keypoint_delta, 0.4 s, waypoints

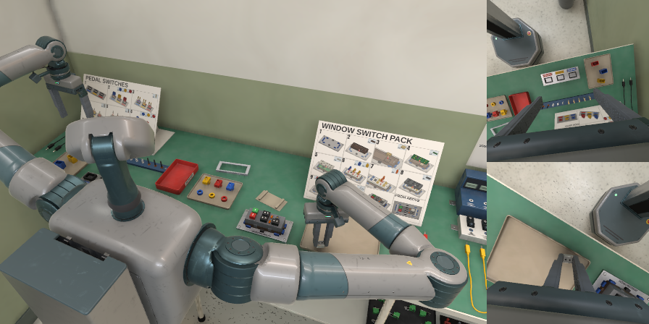R 229 952 721, 0 100 0, -100 0 -2, 24. L -625 691 1097, 0 100 0, -91 0 42, 128. Base. Camera 992, -2 64 77, 100 3 0

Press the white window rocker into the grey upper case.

R453447535490500493509500505 L500500499500500501500500501
